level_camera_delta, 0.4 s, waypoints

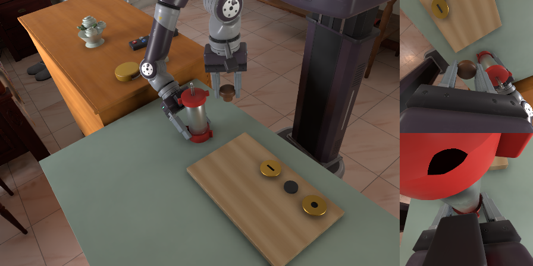R -78 646 665, 52 64 -57, -74 1 -67, 67. L 18 482 620, 0 100 -1, -100 0 10, 40. Base. Camera 1452, -8 71 70, 99 11 0

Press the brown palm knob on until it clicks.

R500500500501500500491 L437454543500499500491 B500500500
